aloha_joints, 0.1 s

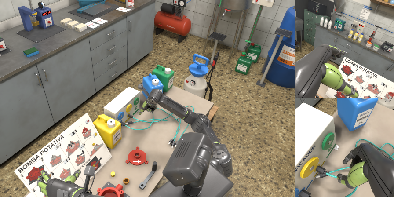R joints 67 38 -48 81 45 -94 104, 631 -274 104, 25 45 -86, 39 -86 -34, 17, tips 15 24 124, 15 69 125, 6 43 74, -10 40 66, -21 39 59. L joints 30 87 37 144 76 -101 117, 336 340 405, 79 -33 -52, -48 -86 -18, 96, tips 15 12 123, 21 -106 124, 4 -106 125, -13 -107 122, -28 -104 102. Torso joints 350. Base. Camera -193 432 1180, 55 -50 -66, -64 -76 4
[0.520, 1.514, 0.647, 2.506, 1.318, -1.755, 2.045, 1.00, 0.015, 0.012, 0.123, 0.021, -0.106, 0.124, 0.004, -0.106, 0.125, -0.013, -0.107, 0.122, -0.028, -0.104, 0.102, 1.167, 0.666, -0.841, 1.408, 0.788, -1.634, 1.815, 0.17, 0.015, 0.024, 0.124, 0.015, 0.069, 0.125, 0.006, 0.043, 0.074, -0.010, 0.040, 0.066, -0.021, 0.039, 0.059, 0.350, 0.000, 0.000, 0.000]

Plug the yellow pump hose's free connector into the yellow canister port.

[0.520, 1.514, 0.647, 2.506, 1.318, -1.755, 2.045, 1.00, 0.015, 0.012, 0.123, 0.021, -0.106, 0.124, 0.004, -0.106, 0.125, -0.013, -0.107, 0.122, -0.028, -0.104, 0.102, 1.134, 0.728, -0.847, 1.474, 0.789, -1.556, 1.687, 0.16, 0.015, 0.026, 0.124, 0.015, 0.068, 0.125, 0.006, 0.043, 0.074, -0.010, 0.040, 0.066, -0.021, 0.039, 0.059, 0.350, 0.000, 0.000, 0.000]
